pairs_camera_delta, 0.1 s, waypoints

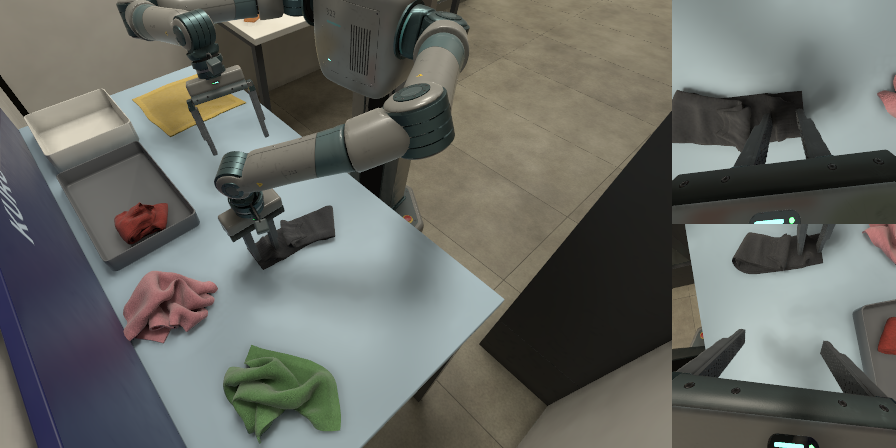R -245 -212 950, 23 78 58, -92 37 -14, 125. L -171 61 905, 5 58 81, -79 52 -32, 40. Base. Camera 765, 0 -62 -79

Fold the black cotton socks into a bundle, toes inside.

R: position x=+0 y=+0 z=+0 rotation rx=+0.1 ry=-0.5 rz=-0.1 | L: position x=+1 y=+1 z=+4 rotation rx=+0.1 ry=+0.3 rz=-0.3 grip=-5 | base forward=+0 left=+1 turn_left=+0.0
